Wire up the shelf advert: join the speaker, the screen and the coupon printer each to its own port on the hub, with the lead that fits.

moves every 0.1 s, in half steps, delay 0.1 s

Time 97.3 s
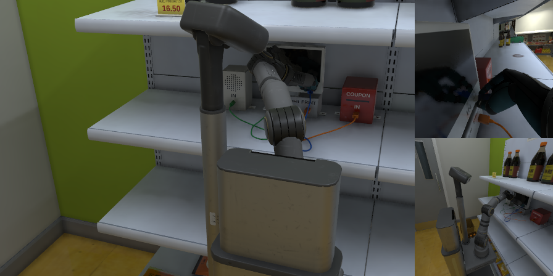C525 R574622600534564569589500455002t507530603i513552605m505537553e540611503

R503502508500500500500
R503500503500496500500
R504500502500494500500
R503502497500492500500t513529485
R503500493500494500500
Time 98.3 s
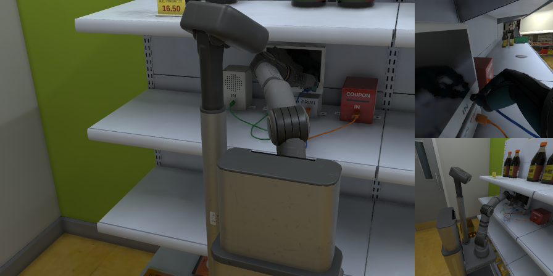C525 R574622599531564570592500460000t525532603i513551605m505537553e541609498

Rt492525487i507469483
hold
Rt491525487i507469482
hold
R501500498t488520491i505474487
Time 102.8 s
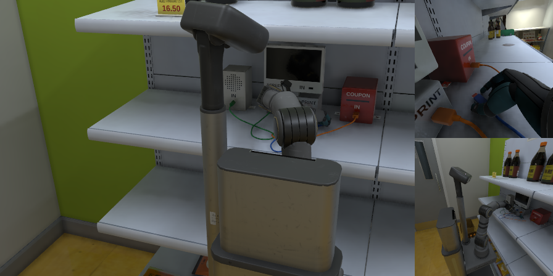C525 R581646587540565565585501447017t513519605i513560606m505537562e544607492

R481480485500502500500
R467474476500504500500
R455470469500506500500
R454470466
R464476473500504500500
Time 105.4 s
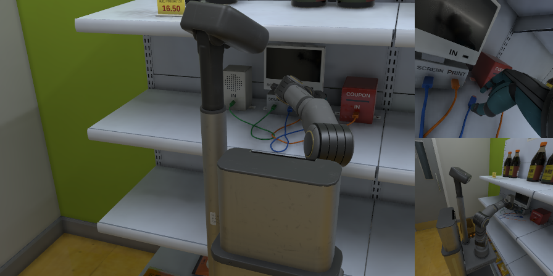C525 R575635582508588548583468545017t513519605i513560606m505536562e557608468

R512496508479436479500
R512498508479436478500
R509498509482438477500e557518504
R509498509483438475500e568524511
R509498509484438473500
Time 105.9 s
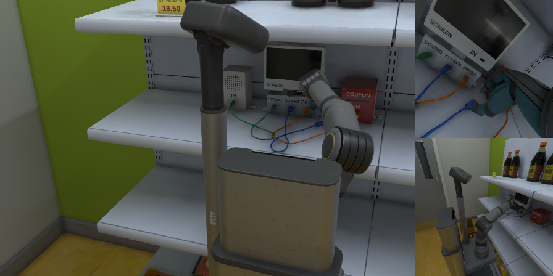C525 R577635583503594535547468582017t513519605i513560606m505536562e567611466

R510500507484436471500
R509500509486436472500
R510500507486438472500
R509502509485440469500
R507502508483440468500e550534551
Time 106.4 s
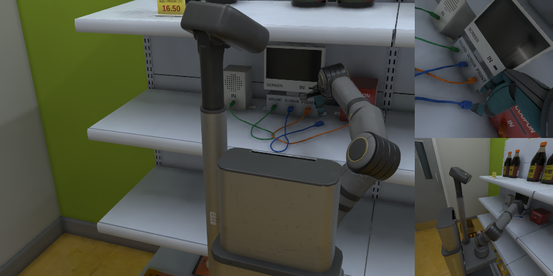C525 R579634584508596527496474596017t513519605i513560606m505536562e583618471

R507502508484442467500
R507502508483450470500
R506504507482462472500
R502502505483476479500
R501502503487488485500
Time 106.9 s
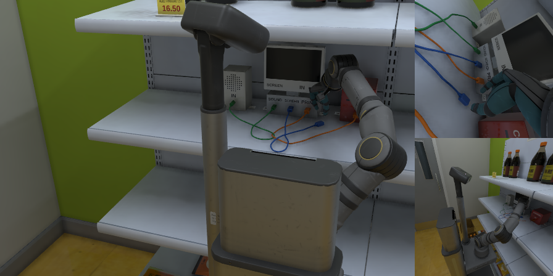C525 R580635586521596520453492588017t513519605i513560606m505536562e590623483

R502500501493494492500
hold
hold
hold
R497504501507500490500
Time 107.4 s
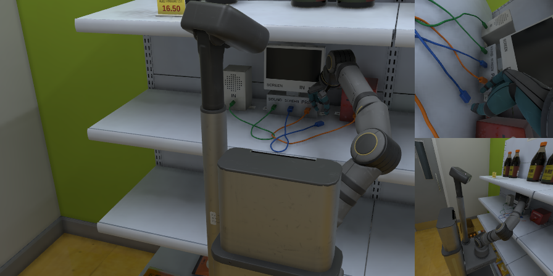C525 R581635586527595516448500585017t513519605i513560606m505536562e589622486

R496510500514500478500
R489518500523500462500
R487528499528500453500e481484439
R487534501528498453500
R488538501523498462500
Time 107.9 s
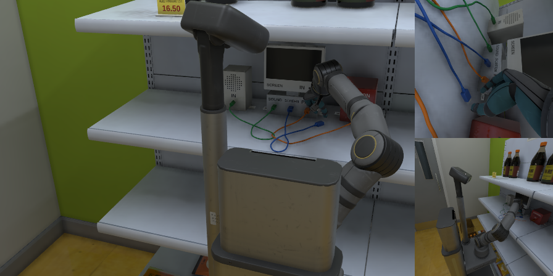C525 R580639586547583529448500585017t513519605i513560606m505536562e586620479

R495536502514498478500
R501534503t500504500i500495500
R505526502t500506500i500493500
R503518503t500506500i500493500
R502510501t500505500i500493500
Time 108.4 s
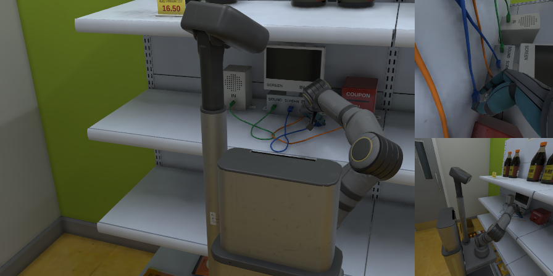C525 R579646587558573536447500585011t513523605i513555606m505536562e583618473

Rt500505500i501493500
R502502501t500501500
Rt501506498i501493497
Rt501511496i501488495m500500498
R502500501t502516495i502485494m500500497
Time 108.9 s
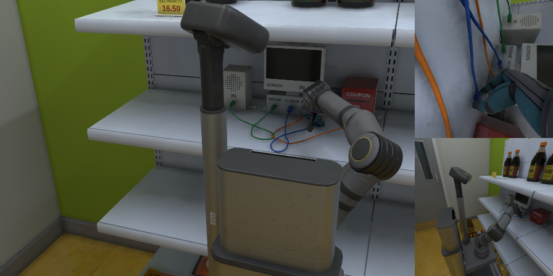C525 R579646587557574536447500585006t512525605i513551606m505537562e583618473

R502492501t502515495i503486495
R500482500m500500497
R500464500m500500497
R500454500
R500462500
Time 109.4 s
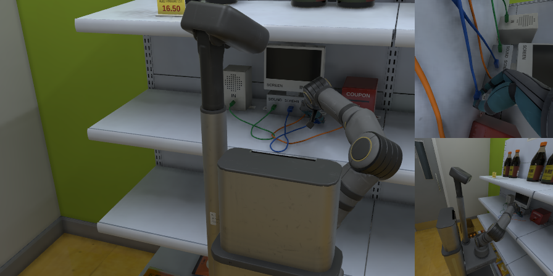C525 R579643587557574536447500585005t513526604i515550606m505537557e583618473

Rm500500497
hold
hold
R495492487501496498500m500501498
R484484471501490498500e520516480
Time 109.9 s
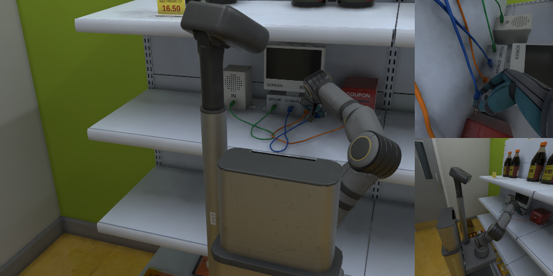C525 R579639587557574536447500585005t513526604i515550606m505537554e583618474

R472468459500476500500
R464458458500464500500
R467452472500452500500
R472452490500448500500
R482452516497446501500
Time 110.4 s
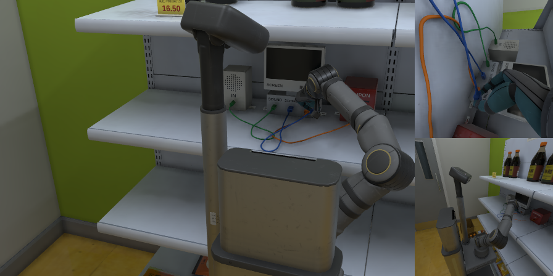C525 R573631580548573549428500570005t513526604i515550606m505538553e590624470

R490456533498448499500t503514496e533530578
R497464545500454500500
R504474550500462500500
R508484545500476500500
R509492535500486500500
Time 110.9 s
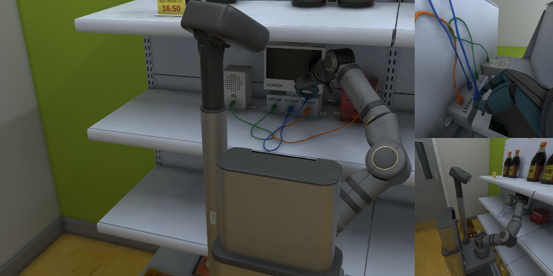C525 R570623588528573562409501540005t514526604i515550606m505538553e596630486

R506496520
hold
hold
hold
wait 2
R501498503
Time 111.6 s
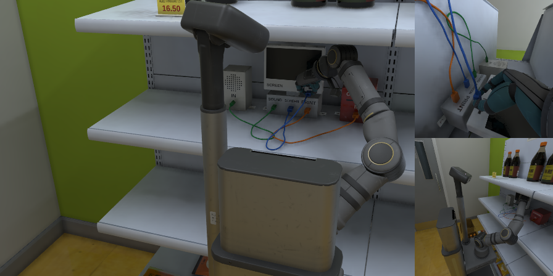C525 R571622592525573563407501537005t514526604i515550606m505538553e596630491

R500496504
R503496508
R505498509
R506500511
R504500511
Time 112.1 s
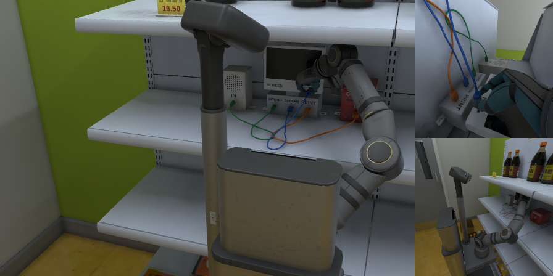C525 R572622593525573563407501537005t514526604i515550606m505538553e595630492

R506500511
R506500511
R506500511
R504498511
R506498511t503514496
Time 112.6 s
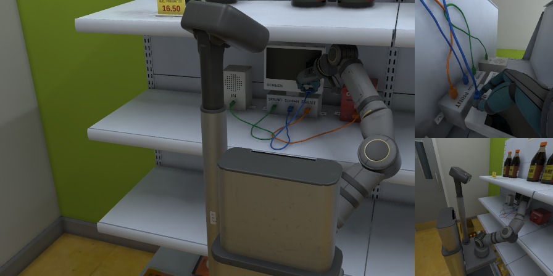C525 R573622595525573563407501537005t514526604i515550606m505538553e595630495

R504500511
R506500511
R504500511
hold
hold
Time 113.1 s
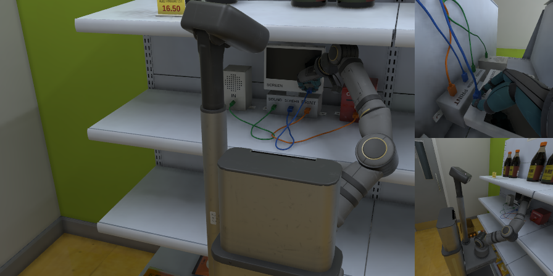C525 R573622598525573563407500537005t516526605i515550606m505538553e594630497

R503500503
hold
hold
Rt499517494i501482493
R507502503500494500500t501527488i504473486
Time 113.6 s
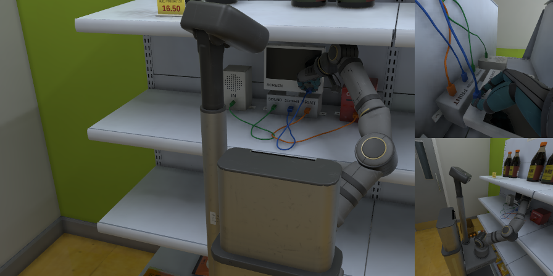C525 R573622598525573563407501537005t517526605i515550606m505538553e594630497

R512502508500490500500t501532484i506468482
R516504509500486500500t501532484
R516504514500488500500i507467481
R518506514500492500500
R519506517500494500500t497529486
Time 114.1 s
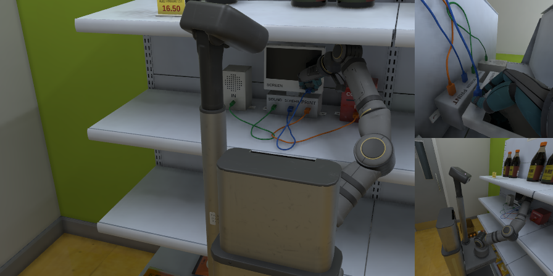C525 R574622598520573565404500529002t520530603i513551606m505538553e594632500

R519506517500496500500
R514506513500496500500t492526487
hold
R509502509501502498500t489525487i507466480
R506500505501506498500
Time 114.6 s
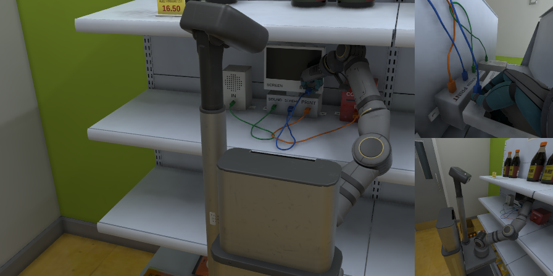C525 R575622600517573566403500526000t524532603i513551606m505538553e593633503

R504502502501510498500t487525487i507465479
R501504498500512500500
R498502495502512501500
R494502493502510501500
R496500494500508500500
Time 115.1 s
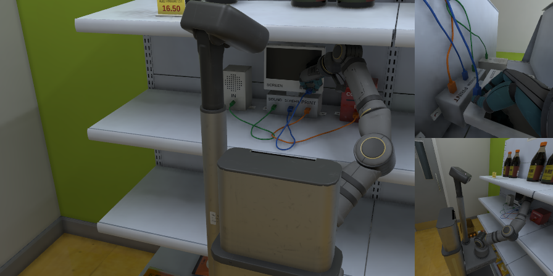C525 R575622599522573565405500532002t519530604i513551606m506538553e594631500

hold
R500500500
hold
Rt506530486
Rt514529487i505471481
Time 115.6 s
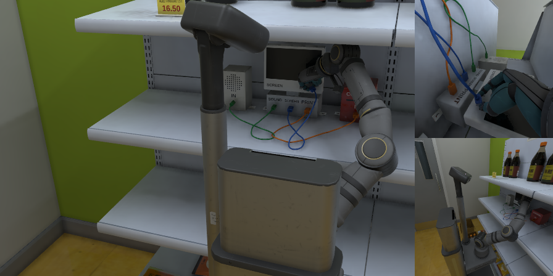C525 R574622598524573564406500535000t496530601i515543604m505538553e594631498

Rt522527489i504480486
Rt513511495i500501503
Rt507507497i498505507
Rt504480510i494527516m500498505
Rt503480510i496520513m500497509
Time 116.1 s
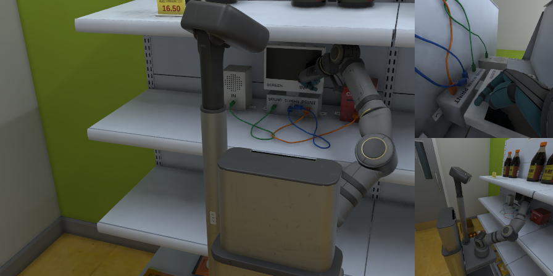C525 R574622598524573564406501535000t510551594i518522593m505539554e594631498

Rt503481509m500498508
Rt504489504
Rt503489504i498512505
R497498492499502506500t503483504i497522504
R492498479499508513500t504477504i497527504
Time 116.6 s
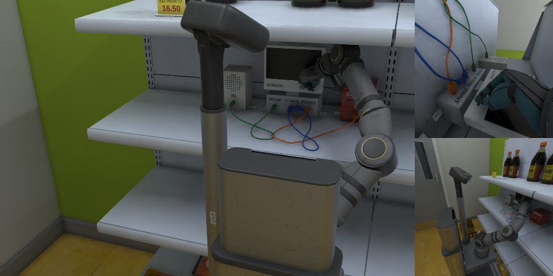C525 R574622598524573564406500535000t507541600i516533602m505537562e594631498

R486498463496518524500i498524503
R481500450491530535500e514498440
R477500448487540543500e507492435
R479500453484546545500t501498500i499501500
R483500464482548545500
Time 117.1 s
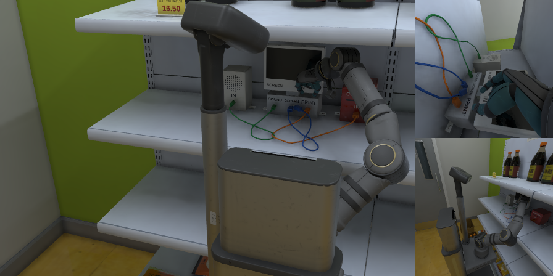C525 R570622589519581555417483553016t511520604i513559605m505537562e596630488

R487502470480548544500t501500500
R490504478480550544500
R493504481482550545500
R495504487485550544500
R498504490488550545500e474478466
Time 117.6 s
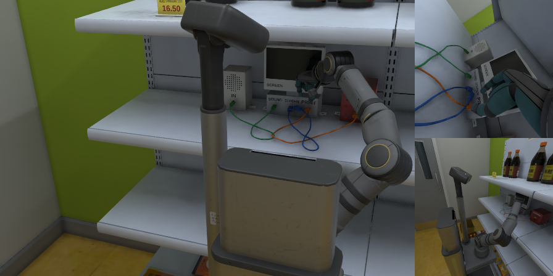C525 R567623582507592538452470582016t512519604i513559605m505537562e591624477

R499504493490550546500e473480468
R500506496493550545500
R501508498495550546500
R500508500499550546500
R504508502501550547500
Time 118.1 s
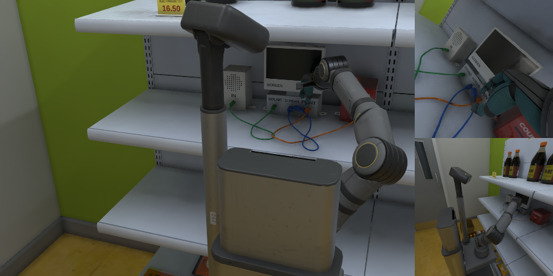C525 R566625581487594533498467594016t512519604i513559605m505537562e585619469

R504508502504550546500
R505508504506550546500
R506510507508550545500e454484475
R506510511510550546500e452482481
R507512514511550544500
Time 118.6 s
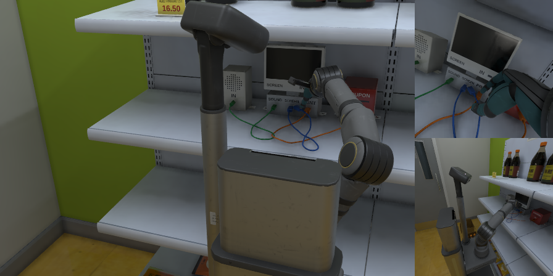C525 R566626582470584545545471585016t512519604i513559605m505537562e575615462

R508512517510548546500
R509514519510548546500
R509512524508542545500
R509510524504534539500
R510508522499524530500
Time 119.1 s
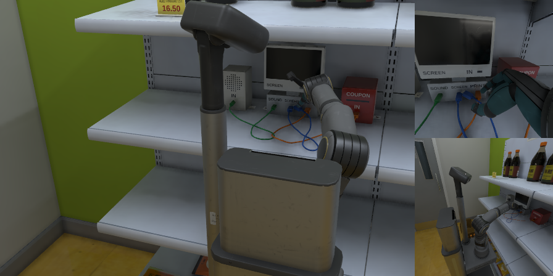C525 R568629587462568562579488561016t512519604i513559605m505537562e563610462

R508504517496514523500
R506502511
R502502505499502506500
R501500503
hold
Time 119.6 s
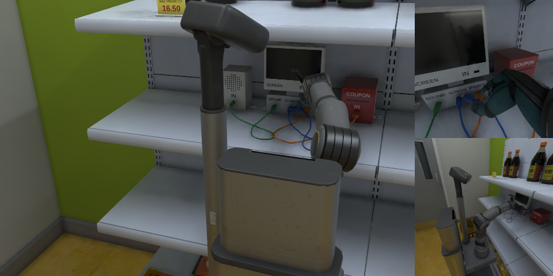C525 R569629589459564565584500554016t512519604i513559605m505537562e560609466

hold
R500508520503502499500t500503500i500497500
R496516538503504499500i501496499
R495528555505506498500t500501500i500498500
R493532554t500502500i500497500
R495534541t501507499i501493499m500500498
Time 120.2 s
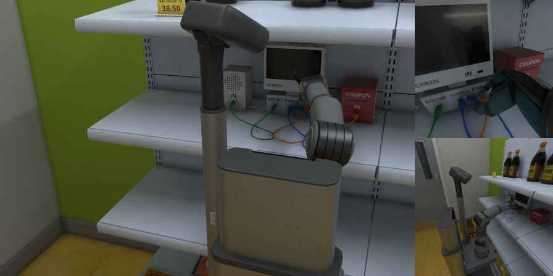C525 R568632595461563567585498552012t513522604i513556605m505537562e557607470

R496530524503502499500t500502500i500498500m499500500
R500524511t500499500i500502500m500500501
R500518504
hold
R500504500
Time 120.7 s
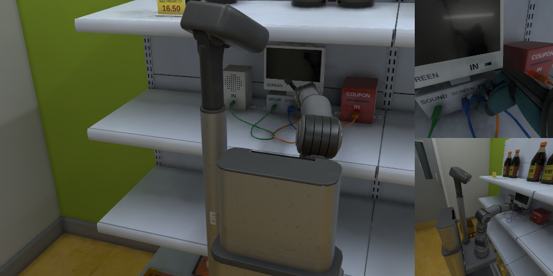C525 R567638601462562569586497551010t513523604i513555605m505537562e553606476

hold
Rt500502500i500498500
R502500501t500504500i500496500
hold
Rt500504500i500496500
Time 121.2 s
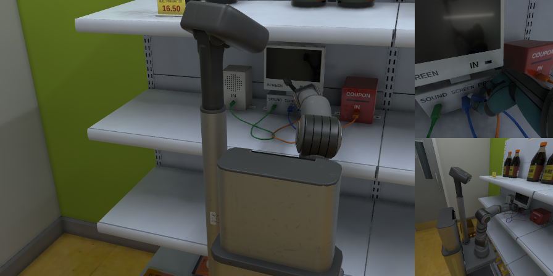C525 R567639600462562569586497551010t513523604i513555605m505537563e553606476

Ri500496500
Rt500503500i500496500
Rt500503500i500495500
Rt500499500i500498500
Rt500503499i501496498m500500499
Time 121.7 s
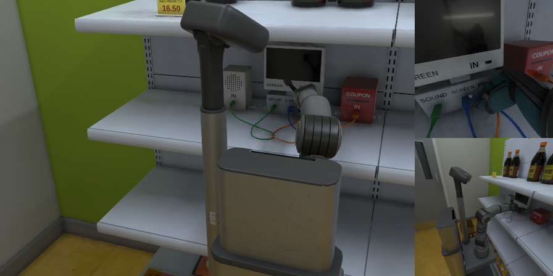C525 R567639601462562569586497551003t513528604i513550606m505537563e553606476

Rt500504499i501495498m500500497
Rt500506499i501495498
Rt500505499i500496499m500500497
Rt499498501i499503502m500500502
Rt500501501i500501502
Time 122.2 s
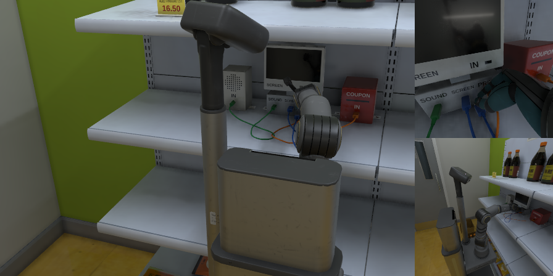C525 R567639601462562569586497551000t513532603i514544604m506537560e553606476

Ri500500501
Rt500500501i500498500
R501494494496504498500t500495500i499506500
R500486485494512495500
R498480475486524492500
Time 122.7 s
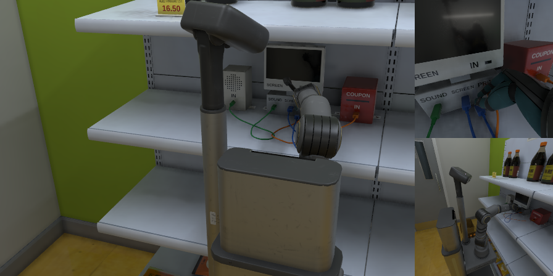C525 R567638600463563568587497550000t513530605i513547605m505537562e553606476

R491480472480536487500
R485484474472544483500
R482488477471548482500
R480490480469550486500
R480494482468552488500
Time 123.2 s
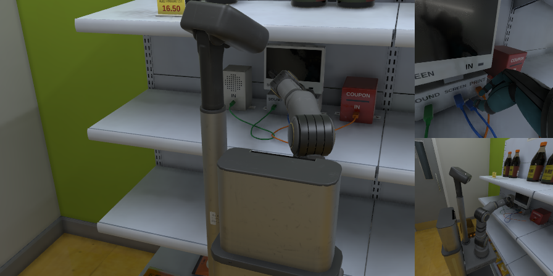C525 R565635594490577563597493524005t513527604i513552605m506537563e550606477

R478498486467548490500
R479500488468544492500
R481502494476536496500
R486504498481526498500
R491504500489514500500
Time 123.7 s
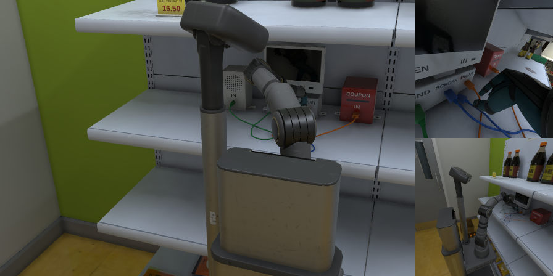C525 R561635590514589544599488492005t513527604i513552605m506537563e543607491

hold
R500500500498502499500
R500500500
hold
R502500501i500499500
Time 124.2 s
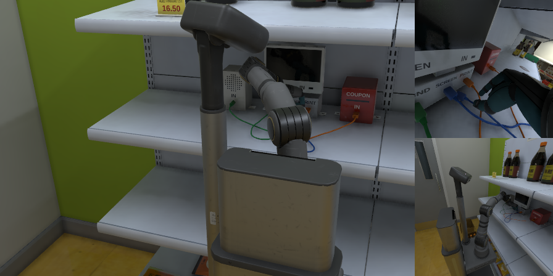C525 R560635590516590541599488488005t513527604i513552605m506537563e541608495

R507508508501502503500t500502499i500497499
R515518515501506503500t500500501i500499500
R519530522500506504500t500502500i500498500
R518538523501504503500t500506498i501494498m500500498
R515538520501502503500t500501500i500500501m500499500
